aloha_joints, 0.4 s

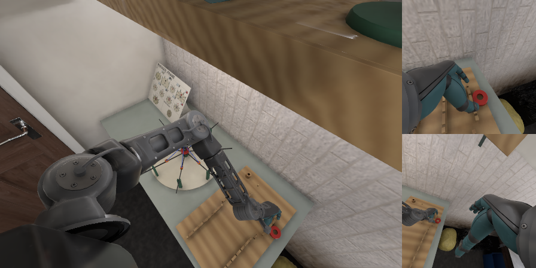R joints 111 36 -80 135 -99 100 -83, 362 -49 1300, 0 0 -100, 100 0 0, 96, tips 15 -12 123, 21 106 124, 4 106 125, -13 107 122. L joints 67 34 -117 94 2 -43 143, 533 73 853, 14 -47 -87, -96 -29 0, 40, tips 15 -9 124, 15 -84 125, 6 -44 74, -10 -40 66. Torso joints 483. Base. Camera 190 70 1641, 25 58 -78, 92 -40 0
[1.175, 0.589, -2.045, 1.640, 0.042, -0.758, 2.497, 0.42, 0.015, -0.009, 0.124, 0.015, -0.084, 0.125, 0.006, -0.044, 0.074, -0.010, -0.040, 0.066, 1.935, 0.621, -1.396, 2.354, -1.728, 1.737, -1.442, 1.00, 0.015, -0.012, 0.123, 0.021, 0.106, 0.124, 0.004, 0.106, 0.125, -0.013, 0.107, 0.122, 0.483, 0.000, 0.000, 0.000]

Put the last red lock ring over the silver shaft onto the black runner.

[1.130, 0.524, -2.041, 1.536, -0.002, -0.723, 2.532, 0.41, 0.015, -0.010, 0.124, 0.015, -0.085, 0.125, 0.006, -0.044, 0.074, -0.010, -0.040, 0.067, 1.934, 0.622, -1.396, 2.355, -1.729, 1.736, -1.441, 1.00, 0.015, -0.012, 0.123, 0.021, 0.106, 0.124, 0.004, 0.106, 0.125, -0.013, 0.107, 0.122, 0.483, 0.000, 0.000, 0.000]
